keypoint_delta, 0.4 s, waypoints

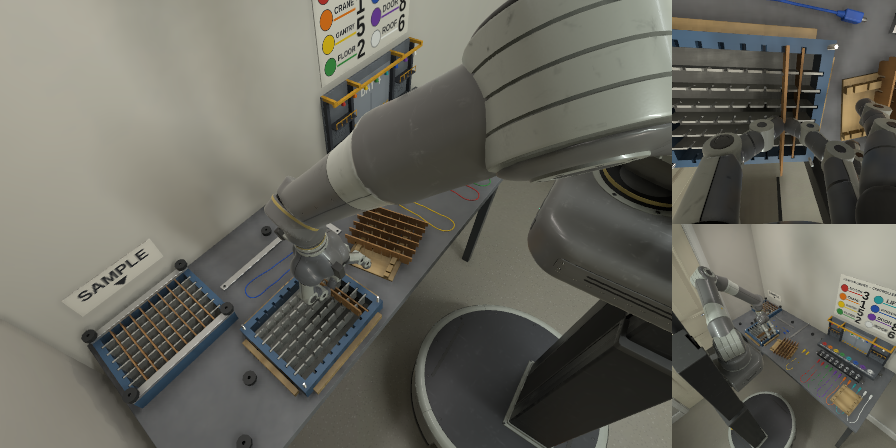R -68 679 391, 7 99 7, 66 -10 75, 0, tips 0 -12 175, 30 94 177, 0 9 178, -30 95 176. Base. Camera 1556, -6 77 64, 100 7 0

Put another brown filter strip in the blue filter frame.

R500507500t500513494i500500500m500479489r500500500
